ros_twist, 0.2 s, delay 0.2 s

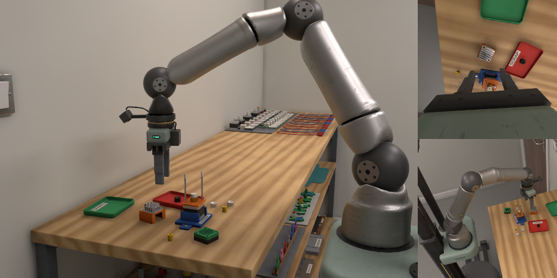R 531 76 115, 0 0 -100, 26 -96 0, 56. Camera 59 998 414, 35 -92 -20, -93 -36 0

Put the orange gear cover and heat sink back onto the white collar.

twist: {linear: {x: 0.030, y: 0.009, z: -0.066}, angular: {x: 0.00, y: 0.01, z: -0.65}}
gripper: {position: 0.056}
